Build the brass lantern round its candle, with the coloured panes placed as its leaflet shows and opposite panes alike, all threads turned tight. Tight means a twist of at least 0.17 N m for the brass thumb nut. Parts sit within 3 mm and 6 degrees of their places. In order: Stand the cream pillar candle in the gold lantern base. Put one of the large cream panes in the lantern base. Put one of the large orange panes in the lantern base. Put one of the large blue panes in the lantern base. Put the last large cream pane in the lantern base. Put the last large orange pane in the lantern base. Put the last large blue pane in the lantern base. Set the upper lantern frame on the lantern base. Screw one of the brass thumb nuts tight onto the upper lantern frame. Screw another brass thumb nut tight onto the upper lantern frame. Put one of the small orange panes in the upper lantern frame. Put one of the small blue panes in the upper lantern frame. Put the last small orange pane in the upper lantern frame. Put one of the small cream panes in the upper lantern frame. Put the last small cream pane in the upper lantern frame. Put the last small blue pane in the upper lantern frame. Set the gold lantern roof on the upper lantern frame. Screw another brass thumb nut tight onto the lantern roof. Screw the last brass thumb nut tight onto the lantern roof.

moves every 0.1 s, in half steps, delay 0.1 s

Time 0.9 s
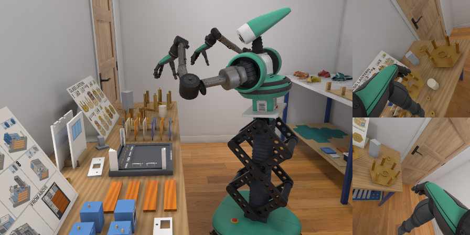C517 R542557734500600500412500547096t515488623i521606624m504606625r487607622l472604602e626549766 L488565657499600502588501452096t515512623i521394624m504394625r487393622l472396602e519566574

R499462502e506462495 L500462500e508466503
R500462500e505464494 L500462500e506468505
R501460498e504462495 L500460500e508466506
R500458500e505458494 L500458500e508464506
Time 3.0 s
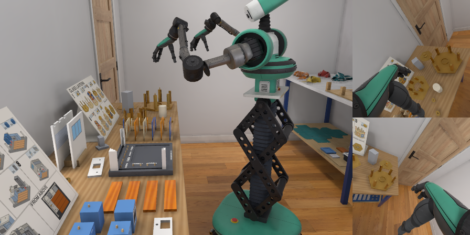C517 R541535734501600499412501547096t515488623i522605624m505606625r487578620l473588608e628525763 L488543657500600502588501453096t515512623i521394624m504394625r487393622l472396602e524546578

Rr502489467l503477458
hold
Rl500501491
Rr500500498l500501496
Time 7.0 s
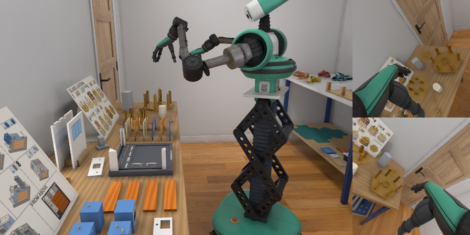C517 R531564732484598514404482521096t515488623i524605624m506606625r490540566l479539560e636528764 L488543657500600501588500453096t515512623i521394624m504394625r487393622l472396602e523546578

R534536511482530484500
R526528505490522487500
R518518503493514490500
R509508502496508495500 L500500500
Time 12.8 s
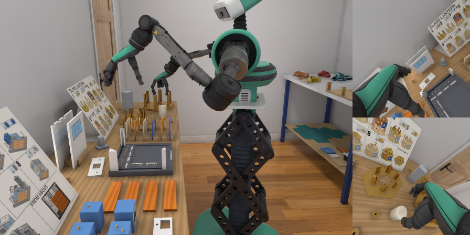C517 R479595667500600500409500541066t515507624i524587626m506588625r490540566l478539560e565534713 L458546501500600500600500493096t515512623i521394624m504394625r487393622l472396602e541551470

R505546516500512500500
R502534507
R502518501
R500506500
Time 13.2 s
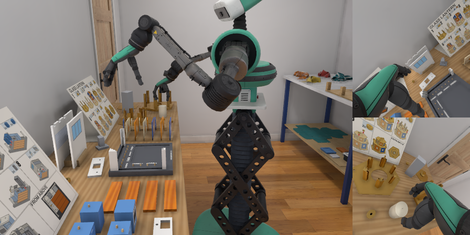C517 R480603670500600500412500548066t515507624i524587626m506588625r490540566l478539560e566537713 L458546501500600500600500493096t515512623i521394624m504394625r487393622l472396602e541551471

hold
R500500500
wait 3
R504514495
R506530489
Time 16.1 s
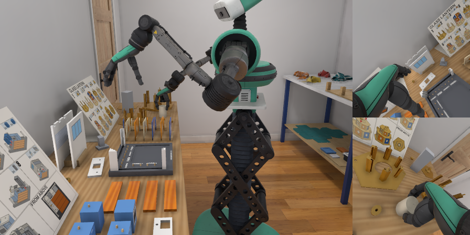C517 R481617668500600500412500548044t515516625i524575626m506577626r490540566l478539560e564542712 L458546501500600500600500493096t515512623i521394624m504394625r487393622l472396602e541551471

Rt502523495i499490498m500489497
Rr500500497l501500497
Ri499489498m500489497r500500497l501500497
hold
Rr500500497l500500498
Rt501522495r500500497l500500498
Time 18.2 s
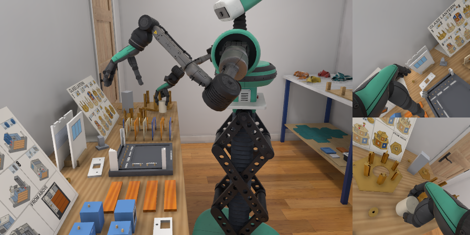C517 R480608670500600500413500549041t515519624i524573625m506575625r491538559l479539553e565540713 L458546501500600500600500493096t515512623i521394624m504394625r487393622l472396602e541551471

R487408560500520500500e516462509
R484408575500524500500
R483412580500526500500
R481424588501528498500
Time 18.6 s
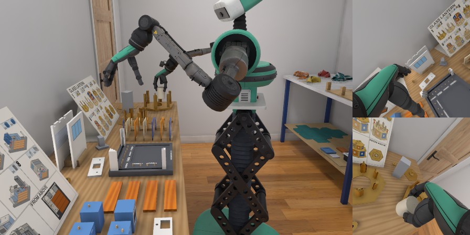C517 R478589683499600500421500562041t515519624i524573625m506575625r491538559l479539553e569533715 L458546501500600500600500493096t515512623i521394624m504394625r487393622l472396602e541551470

R480440597501530498500
R477466605500534500500
R475490611500536500500
R477506608500536500500
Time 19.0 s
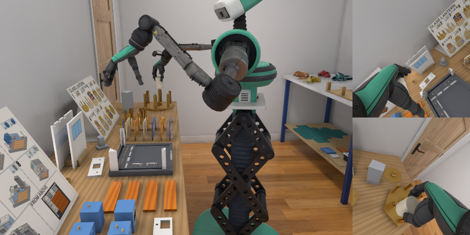C517 R473578705500600500438500579041t515519624i524573625m506575625r491538559l479539553e570530715 L458546501500600500600500493096t515512623i521394624m504394625r487393622l472396602e541551470

R480510597502532501500e478500493
R485508574502524501500e479494494
R490504550502516501500e484496495
R495502524502510501500
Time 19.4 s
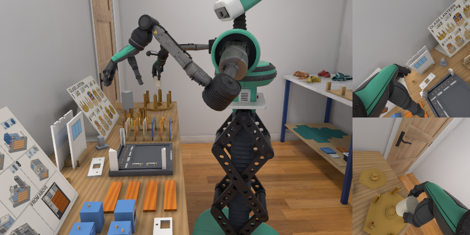C517 R469580723500600499456501590041t515519624i524573625m506575625r491538559l479539553e566529714 L458546501500600500600500493096t515512623i521394624m504394625r487393622l472396602e541551471

R497498508
hold
hold
hold
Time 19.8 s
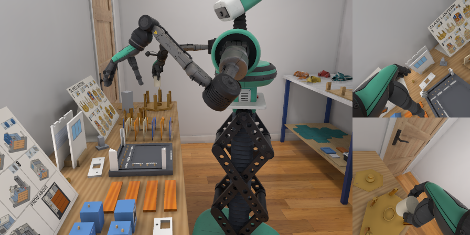C517 R469580725500600500459500591041t515519624i524573625m506575625r491538559l479539553e565530714 L458546501500600500600500493096t515512623i521394624m504394625r487393622l472396602e541551471

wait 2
R501512496
R499526492
R499544492498500499500
R500556497
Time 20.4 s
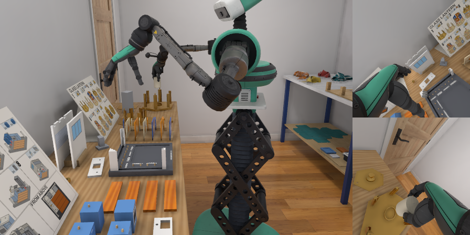C517 R469583725500600500459500591041t515519624i524573625m506575625r491538559l479539553e565531714 L458546501500600500600500493096t515512623i521394624m504394625r487393622l472396602e541551471

R500564500
R500566500
R501566498
R501562498
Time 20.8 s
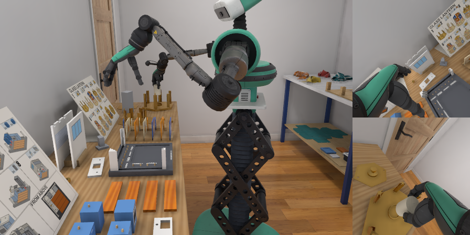C517 R468597724501600499459501591041t515519624i524573625m506575625r491538559l479539553e563535713 L458546501500600500600500493096t515512623i521394624m504394625r487393622l472396602e541551471

R500550500
R502536501
R502518501
hold
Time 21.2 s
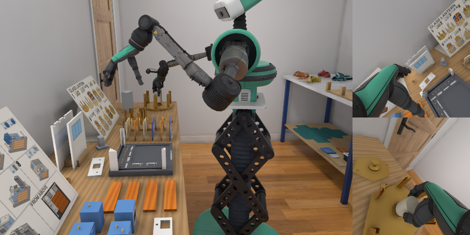C517 R469608724500600499459501591041t515519624i524573625m506575625r491538559l479539553e562538712 L458546501500600500600500493096t515512623i521394624m504394625r487393622l472396602e541551471

hold
hold
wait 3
R500502500
R500506497
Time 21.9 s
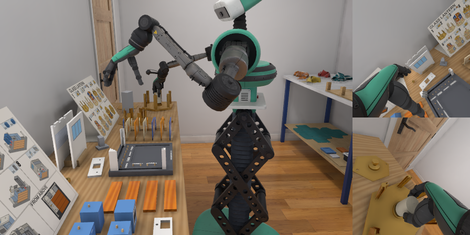C517 R469609724500600499459501591041t515519624i524573625m506575625r491538559l479539553e562539712 L458546501500600500600500493096t515512623i521394624m504394625r487393622l472396602e541551471

R500508497501500498500
R501508498
R500510500e496494499
R502510501e496498499
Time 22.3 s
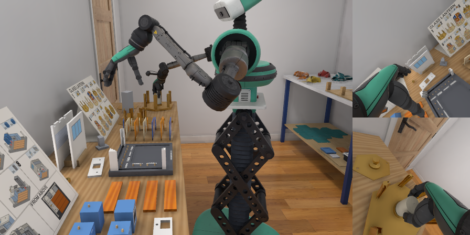C517 R469611724501600500459501591041t515519624i524573625m506575625r491538559l479539553e561539711 L458546501500600500600500493096t515512623i521394624m504394625r487393622l472396602e541551471

R500506500e498504499
R502508501e498504499
R500508500e498500499
R500508500
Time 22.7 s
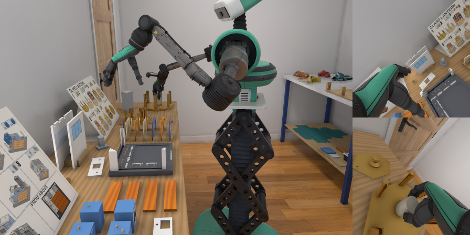C517 R469613724501600500459501591041t515519624i524573625m506575625r491538559l479539553e561539711 L458546501500600500600500493096t515512623i521394624m504394625r487393622l472396602e541551471

R500504500
R500498500
R500498500
hold
hold
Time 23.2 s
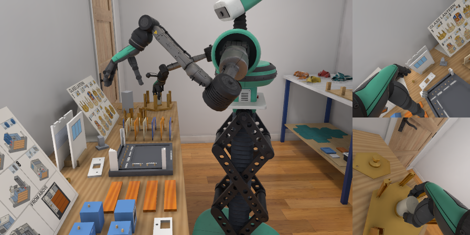C517 R469613724501600500459501591041t515519624i524573625m506575625r491538559l479539553e561539711 L458546501500600500600500493096t515512623i521394624m504394625r487393622l472396602e541551471

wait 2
Rt502521495m500490497
R501500498t501510498i499495499m500495499
Rt500499500i500501500m500500501
Rm500501500
R500500500t500499500i500502500m500502500
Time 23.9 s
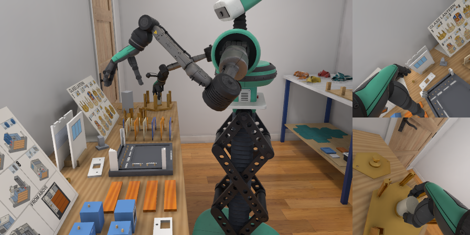C517 R469613724501600500459501591042t515517624i524574625m507575625r491538559l479539553e561539711 L458546501500600500600500493096t515512623i521394624m504394625r487393622l472396602e541551471

Rt500499500i500502500m500502499
Rt500497500i500503500m500503500
Rt500491500i500509500m500508500r500500502l500500503
Rt500490500i500511500m500509500r500501505
Rt500493500l500499503
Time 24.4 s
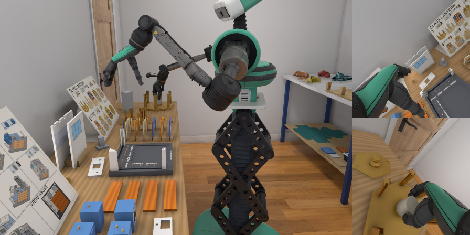C517 R469614724501600500459501591051t515513624i524579625m507580625r491538559l479539553e561539711 L458546501500600500600500493096t515512623i521394624m504394625r487393622l472396602e541551471

Rl500500502
Rl500500502
Ri499500500r499501501l500500502
hold
Rr500501501l500500502
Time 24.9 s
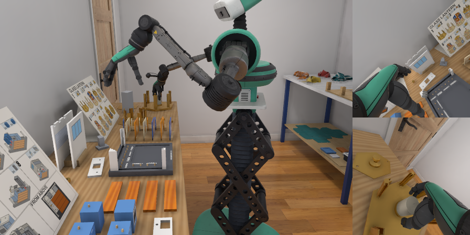C517 R469614724501600500459501591066t515506624i524587625m507587625r490539564l479539558e561539711 L458546501500600500600500493096t515512623i521394624m504394625r487393622l472396602e541551471

Rr500501502
hold
Rt500501500i500499500m500499500
R500488500t500507500i500494500m500494500
R500472500t500513500i500488500m500488500
R500456500t500512500i500488500m500488500
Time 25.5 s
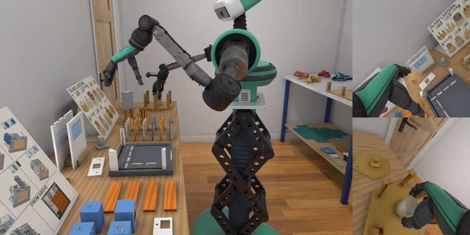C517 R469612724501600500459501591059t515509624i523584625m507583625r490540566l479539560e561539711 L458546501500600500600500493096t515512623i521394624m504394625r487393622l472396602e541551471

R500448500t500511500i500488500m500488500
R501436498t500510500i500488500m500488500
R500420500t500509500i500489500m500489500
R500412483500496500500t500509500i500495500m500495500
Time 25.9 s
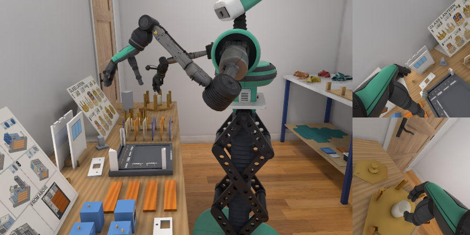C517 R468599724501600500459500591029t515524624i523568626m507568625r490540566l479539560e563536712 L458546501500600500600500493096t515512623i521394624m504394625r487393622l472396602e541551471

R499414454500490500500t500503500i500497500m500497500
R497438423500484500500t500503500e497480500
R497470398500478500500t500502499i500497499m500497499r500500499e490486497
R496492382500474500500t500507498i500495499m500496499r500500497l500501498
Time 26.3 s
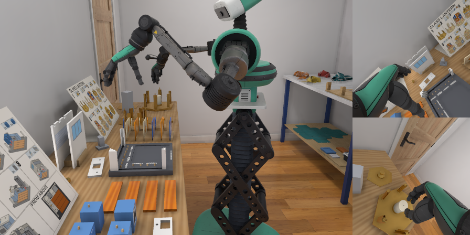C517 R468584712500600500451500587019t515529624i523563625m507563625r490540566l479539560e564531713 L458546501500600500600500493096t515512623i521394624m504394625r487393622l472396602e541551471

R497502378500472500500t500501500i500499500m500499500r500499500l501500500
R497502378498474499500t500503500i500499500m500499500r500500499l501500499
R495502379498474499500t500498501i500503501m500503501r500500502l500500501
R495502379500474500500l500500501e456498479
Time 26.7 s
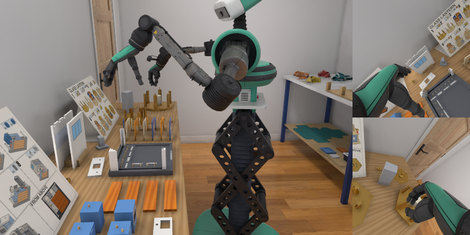C517 R467584685500600500435500576013t515533624i523561625m507561625r490540565l479539559e559532711 L458546501500600500600500493096t515512623i521394624m504394625r487393622l472396602e541551471

R495502379500474500500r500500501
R495502379498474499500
R497502378498474499500t500499500
R498502379500474500500
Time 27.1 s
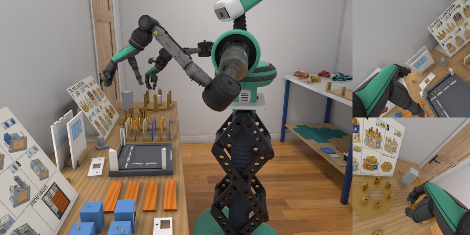C517 R466584659500600500421500561016t515532624i523563626m507563626r490540566l479539560e548533706 L458546501500600500600500493096t515512623i521394624m504394625r487393622l472396602e541551470

R497502380500472500500e446502455
R495502379500472500500e445498449
R495500379499474502500e446502442
R497504378497474500500e448506439
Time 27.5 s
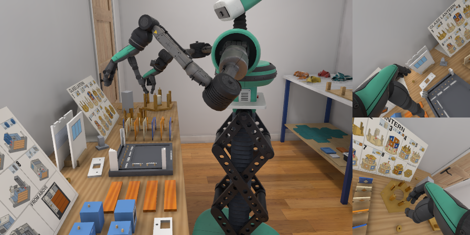C517 R465585633500600501410500544017t515531624i523563626m507563626r490540566l479539560e536533696 L458546501500600500600500493096t515512623i521394624m504394625r487393622l472396602e541551471

R495502379498474499500
R493502380500474500500
R490500380499474502500
R491502381499474502500e463500422
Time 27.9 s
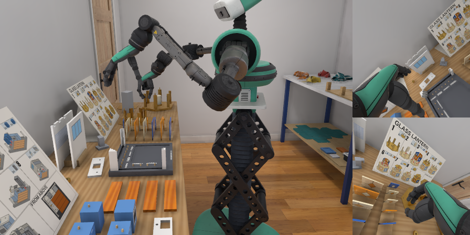C517 R464585606501600501403500526017t515531624i523563626m507563626r490540566l479539560e525535681 L458546501500600500600500493096t515512623i521394624m504394625r487393622l472396602e541551471

R497502380499474502500e466498415
R501516396499476502500e477506428
R504536418499482502500
R503546452499490502500
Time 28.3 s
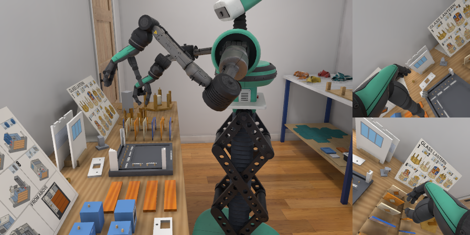C517 R463588582500600501400500508017t515531624i523563626m507563626r490540566l479539560e518536663 L458546501500600500600500493096t515512623i521394624m504394625r487393622l472396602e541551471

R502544481499496502500
R500532497
hold
R502502501
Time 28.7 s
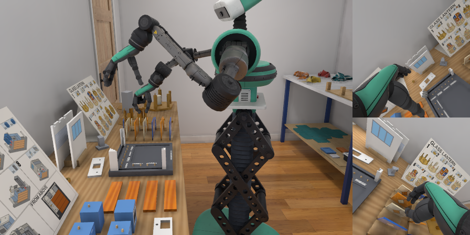C517 R463596578500600500400500505017t515531624i523563626m507563626r490540566l479539560e517540658 L458546501500600500600500493096t515512623i521394624m504394625r487393622l472396602e541551471

R502500501
hold
hold
hold
R504514498
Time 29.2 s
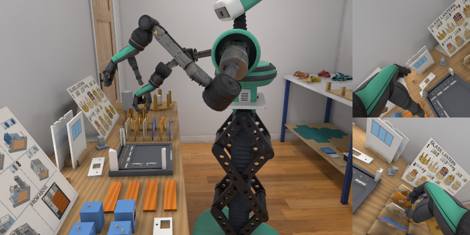C517 R463596578500600500400500505017t515531624i523563626m507563626r490540566l479539560e517540658 L458546501500600500600500493096t515512623i521394624m504394625r487393622l472396602e541551471

R508530496500498500500
R508542496
R503546500e502516494
R500544500e502514494
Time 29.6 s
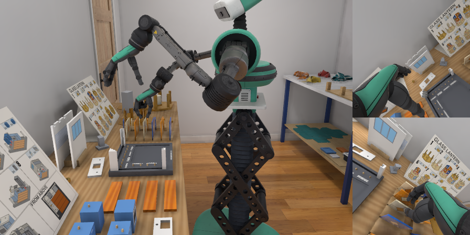C517 R465603577500600500400500504017t515531624i523563626m507563626r490540566l479539560e518543658 L458546501500600500600500493096t515512623i521394624m504394625r487393622l472396602e541551471

R500536500
R500520500
R500508500
hold
